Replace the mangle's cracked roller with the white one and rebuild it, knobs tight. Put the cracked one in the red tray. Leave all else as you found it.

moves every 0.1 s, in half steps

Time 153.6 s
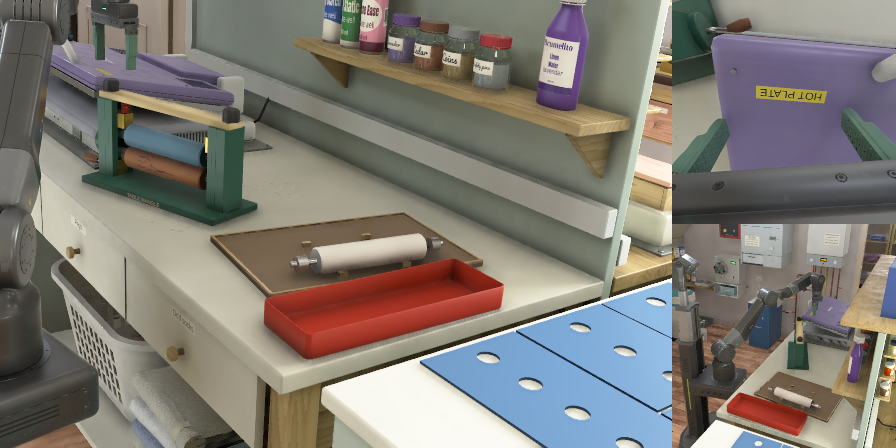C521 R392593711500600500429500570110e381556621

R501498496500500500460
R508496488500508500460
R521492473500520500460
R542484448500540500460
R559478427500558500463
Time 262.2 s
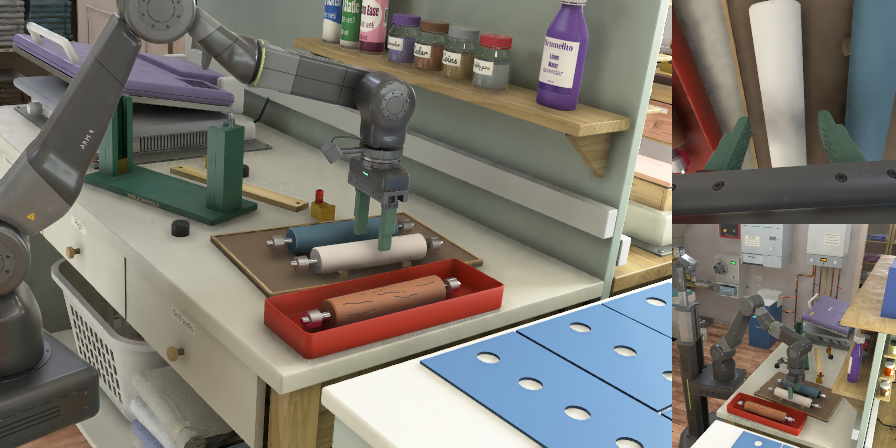C521 R528633577500600500452500588064e442541564

R494556498
R498534499
R498516499
R496504499
hold
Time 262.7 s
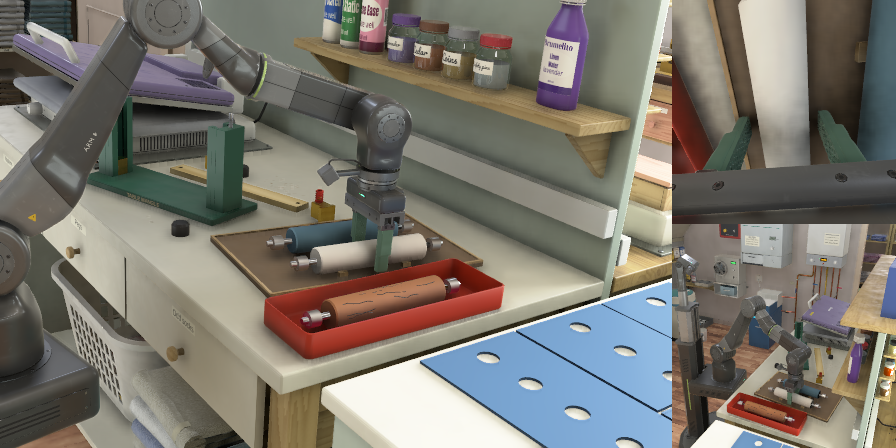C521 R527640577500600499452500588064e444543564

hold
R498498499500500500460
R498498499500500500460
R497498501501500498460
R497498501
R498498499500500500500
R498498499500500500460
R498498499500500500490
R498498499500500500490
R498498499500500500490
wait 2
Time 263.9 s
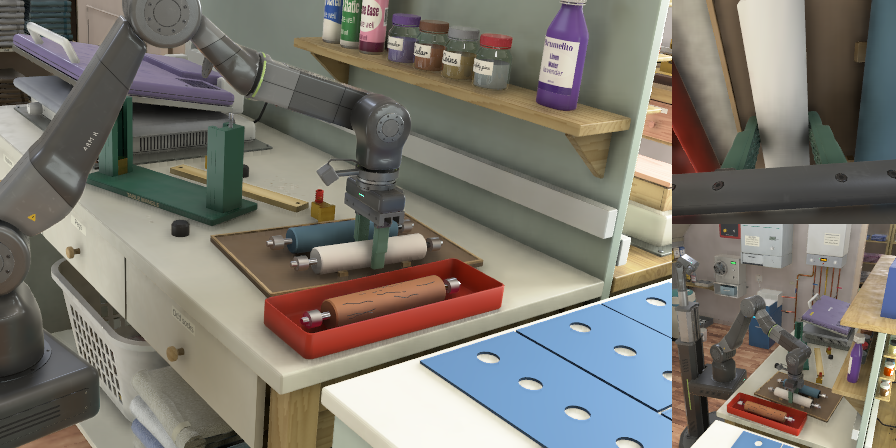C521 R527640577500600500452500588043e444542564

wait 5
R498476499
R496448501500498500500
R484412512500492500500
R467390525500482500500
R442394542501468498500
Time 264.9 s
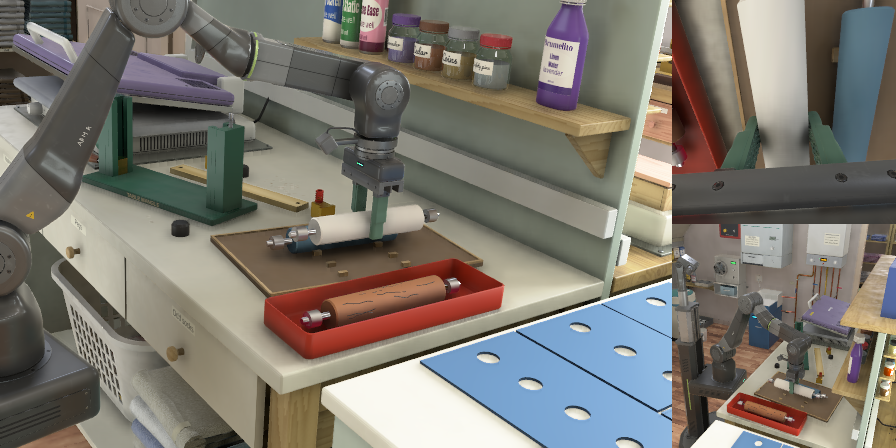C521 R524624579500600500446500584043e437538563

R425408556501456498500
R416418563498450499500
R414418565498448499500
R414420565498448499500
R412420564498448499500
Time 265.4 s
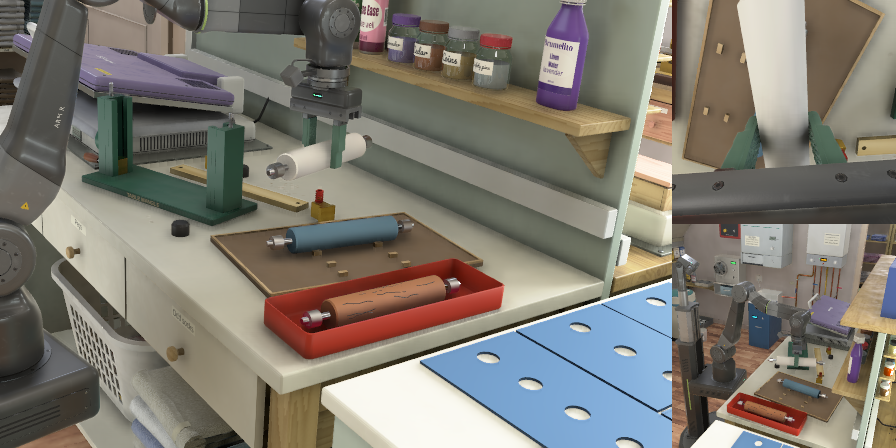C521 R503603596501600499415502553043e417529563

R411426568498448499500
R408434571500446500500
R405444574500442500500
R400454575498440499500
R398466576497438501500
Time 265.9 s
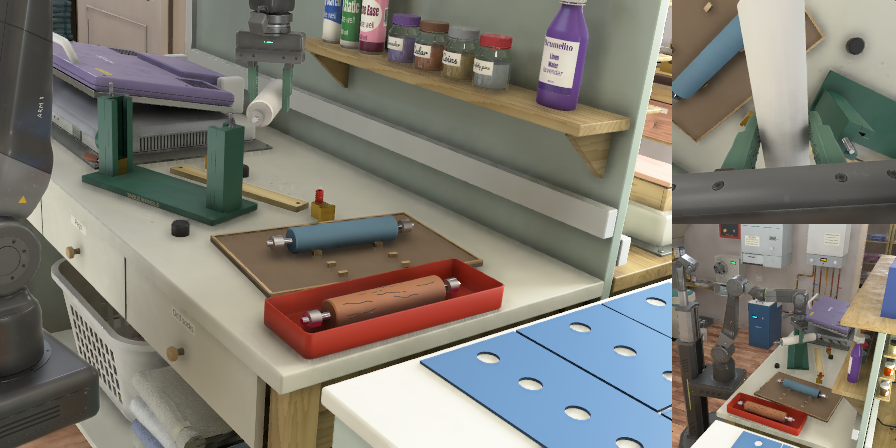C521 R479587614503600498400503504043e402525561

R397476578497438501500
R396482580497436501500
R395488579497436501500
R395492579497436501500
R396492580498436499500
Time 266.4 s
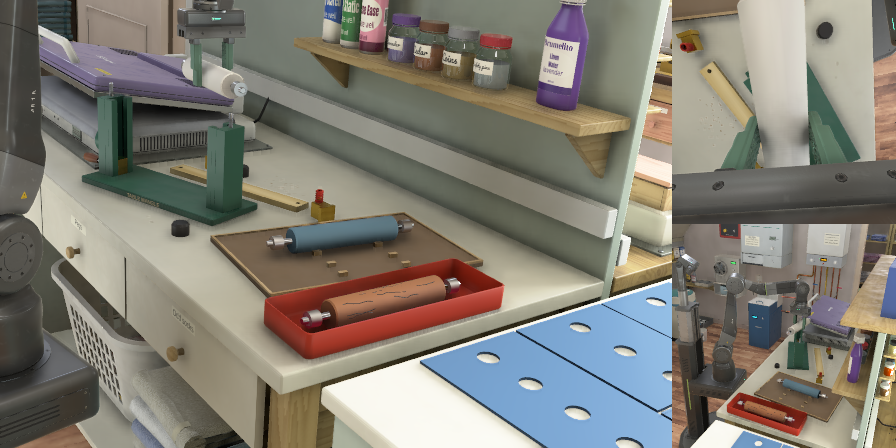C521 R451583635504600497415502448043e394524563

R399498579497438501500
R408510571497444501500
R438542547497462501500
R469568524500480500500
R490572505
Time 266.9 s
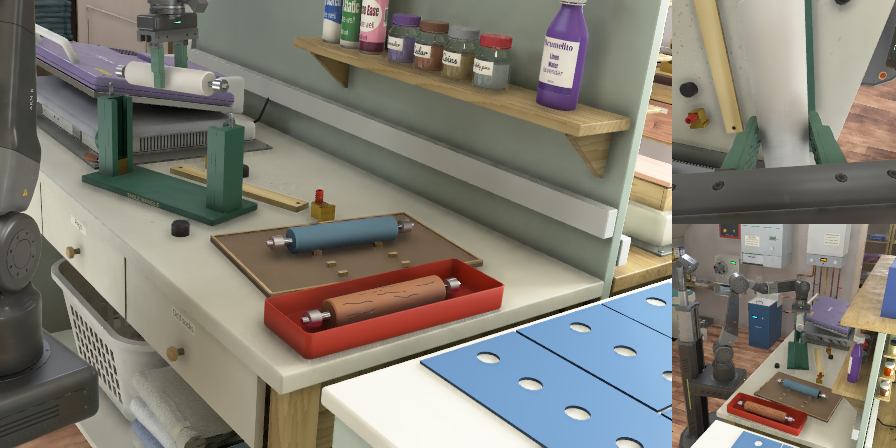C521 R432591650505600496443500418043e391525568

R496554499
R499528497
hold
hold
hold
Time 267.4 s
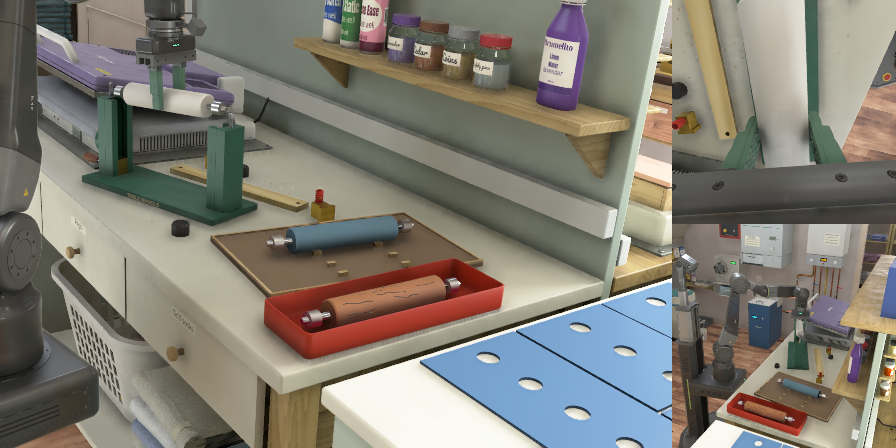C521 R432599651505600497444500417043e391526569

hold
hold
R503496497
hold
R501496496
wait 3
R499500497
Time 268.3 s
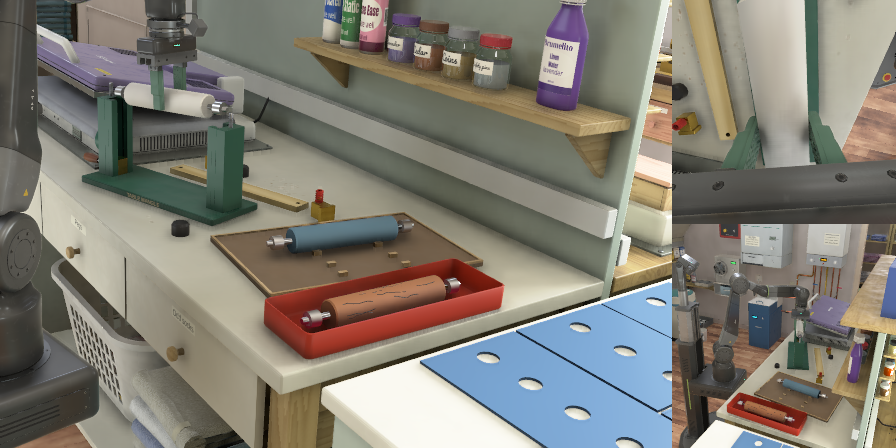C521 R432599650505600497444500417043e391526569

R499504496
R501506496
R501506498
R499506497
R496506499
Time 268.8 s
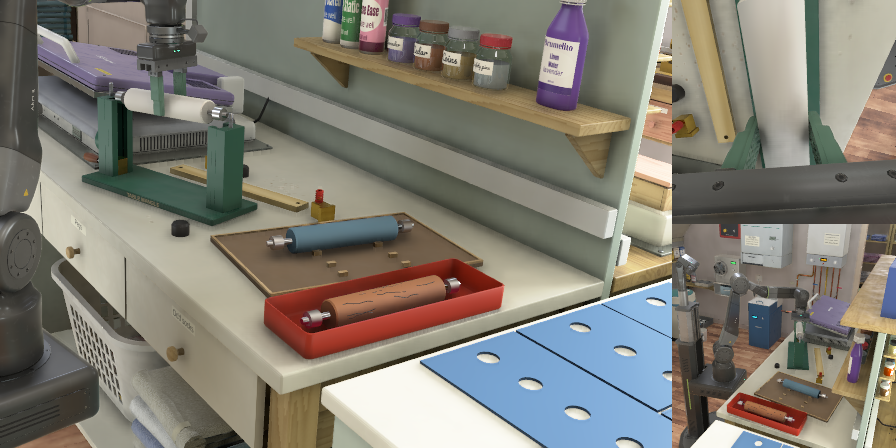C521 R432602650505600497444500417043e392526570

R496504499499500502500
R496502501501500503500
R498502499503500503500
R499502497505500504500
R499504497504500506500
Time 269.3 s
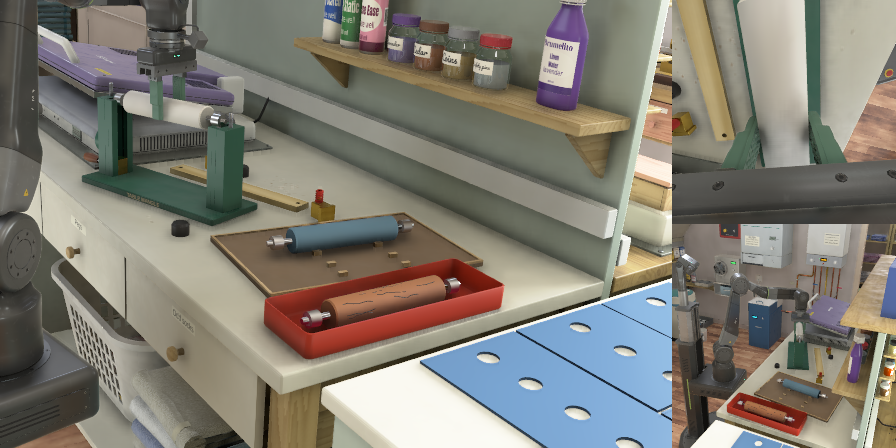C521 R431604651502600499444500417043e392526570

R499504497503500505500
R501506498501500503500
R501506498
hold
hold
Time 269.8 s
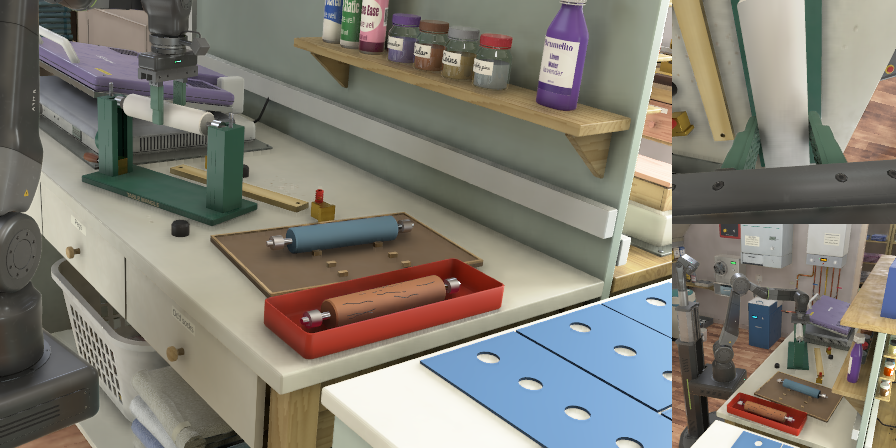C521 R432606651500600500444500417043e392526570

hold
R499516496
R499538496
R499556497
R499562497
R499564497
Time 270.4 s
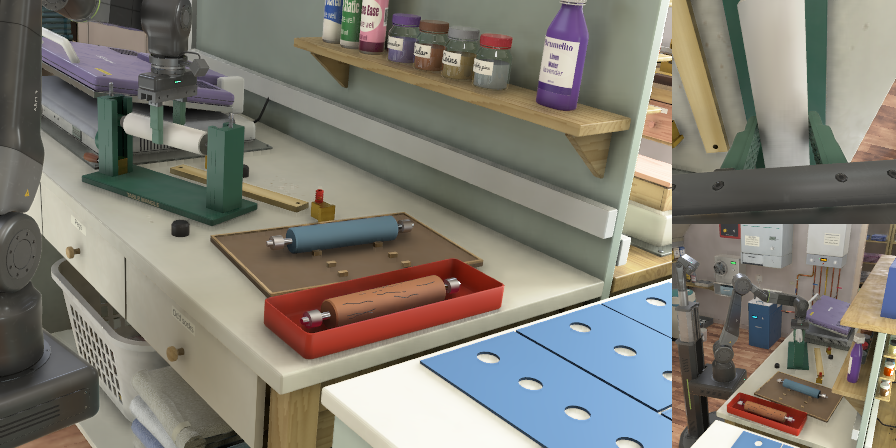C521 R431617651500600499444500417044e393527573

R501562498
R501556498
R499544496
R499526496
R499512497
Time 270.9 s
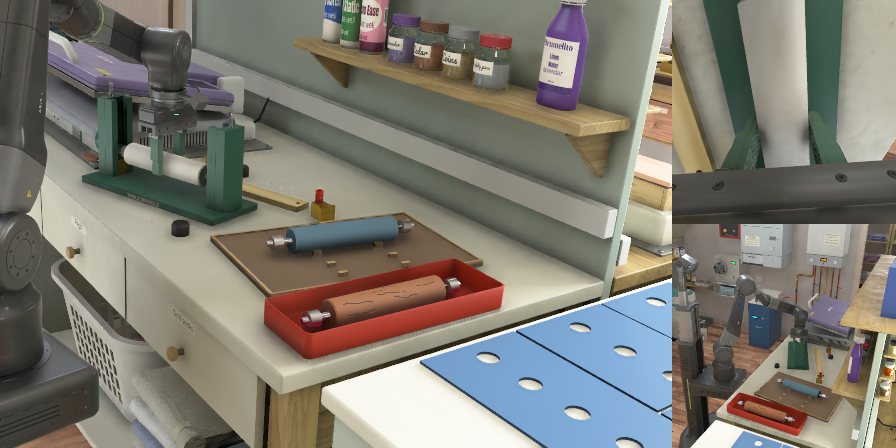C521 R432631651500600500444500417044e394529578

R499504497
hold
hold
R501498498500500500521
hold
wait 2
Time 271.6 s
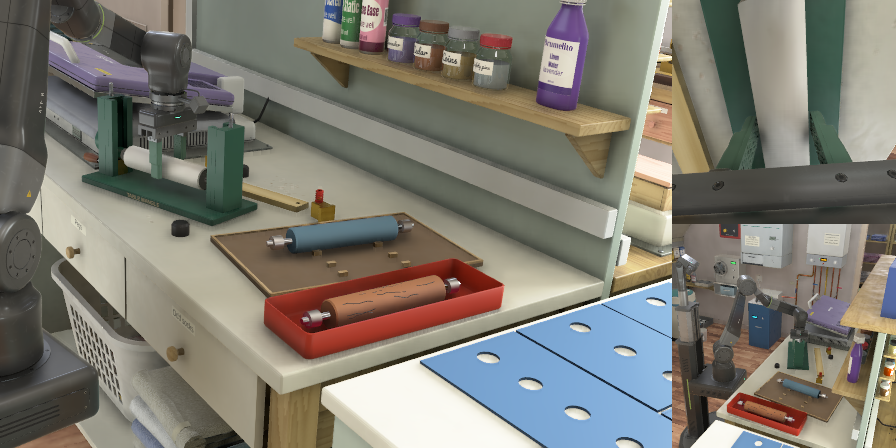C521 R432633651500600500444500417060e395529579

hold
hold
hold
hold
hold
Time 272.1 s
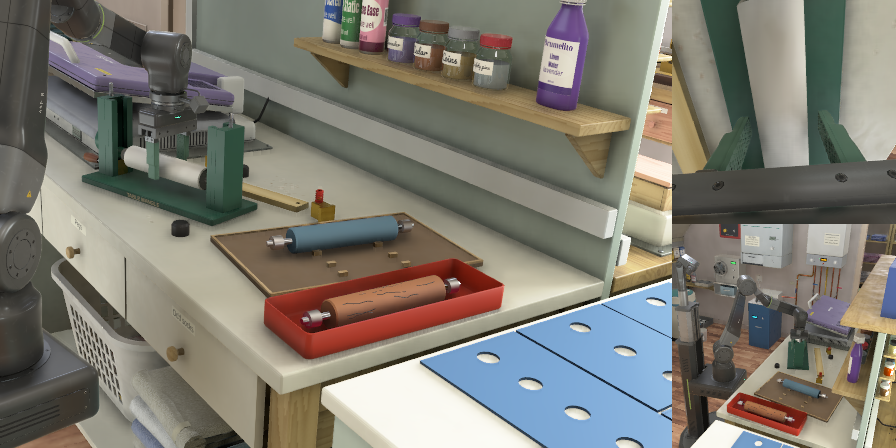C521 R432632651500600500444500417064e395529579

hold
hold
R499476497
R499448497
R499418497
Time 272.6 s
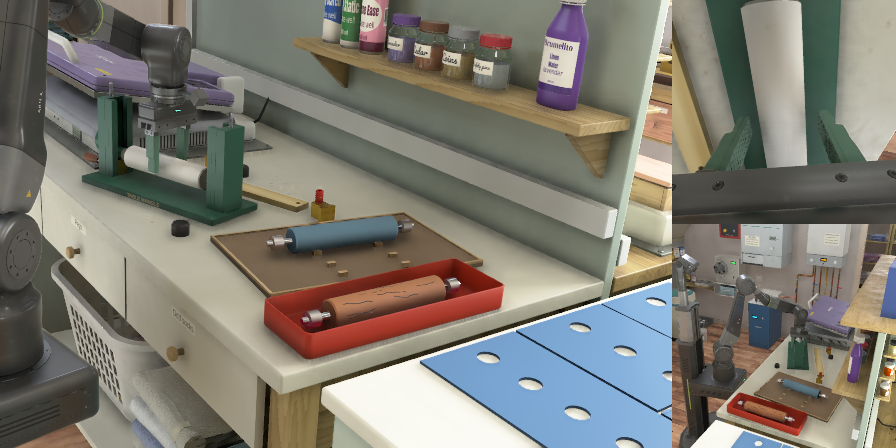C521 R431627651500600500444500417064e394528576

R501398498
R501386498
R501384498
R503384497499502502500
R511390491499508502500
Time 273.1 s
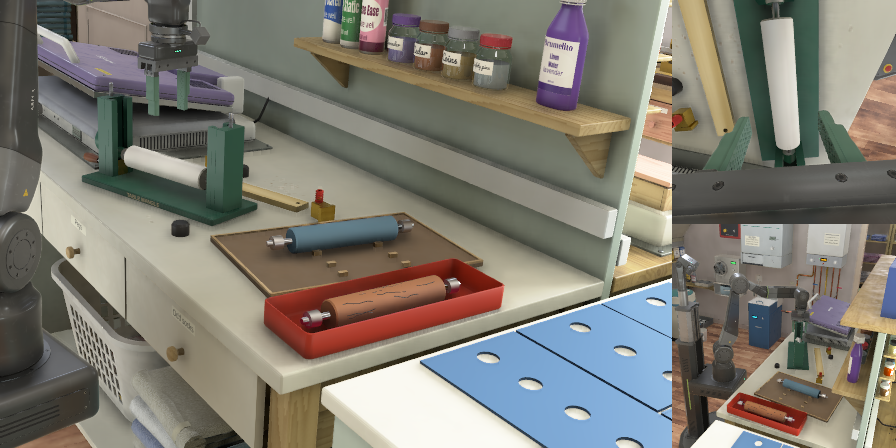C521 R432598650500600500443500418064e392525568

R547424473500530500500
R583462451500556500500
R606490438500570500500
R612502433500574500500
R614506434500574500500
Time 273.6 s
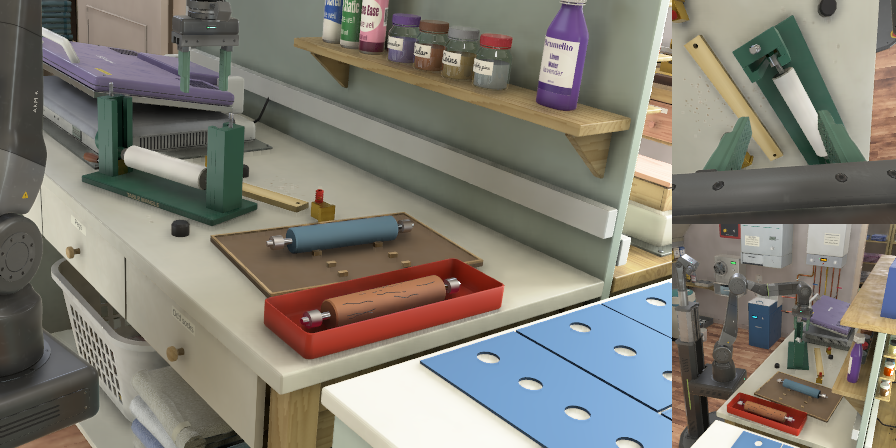C521 R453588638499600500411500454064e397525565

R614506434498574499500
R612506433499576497500
R611508435499576497500
R611512435501574498500
R611520435500572500500
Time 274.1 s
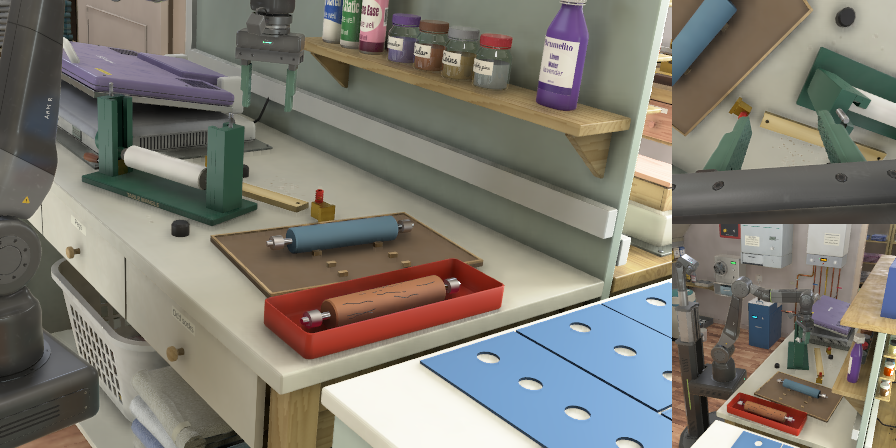C521 R483590621500600500402499521064e408528567

R607532436498570499500
R604544439498568499500
R599556441499564497500
R594564444501560498500
R584572449501554498500
